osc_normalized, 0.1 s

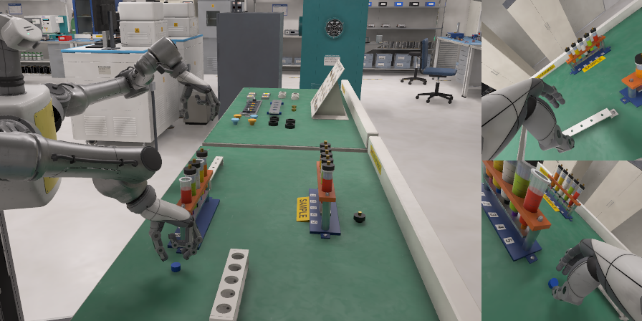R 433 -365 44, 0 0 -100, 100 8 0, 32, tips 15 27 134, 25 74 135, 7 75 136, -11 44 72. L 559 193 223, 0 0 -100, -96 27 0, 69, tips 12 -8 134, 26 -93 136, 7 -94 136, -11 -44 71. Base. Camera 397 -1249 567, 19 92 -33, 98 -21 0

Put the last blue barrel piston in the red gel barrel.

[0.000, -0.001, -0.025, 0.000, 0.000, 0.000, 0.39, 0.000, 0.000, 0.000, 0.000, 0.000, 0.000, 0.000, 0.000, 0.000, 0.000, 0.000, 0.000, 0.000, 0.000, 0.000, 0.000, 0.000, 0.000, -0.32, 0.000, 0.000, 0.000, 0.000, 0.000, 0.000, 0.000, 0.000, 0.000, 0.000, 0.000, 0.000, 0.000, 0.000, 0.000]
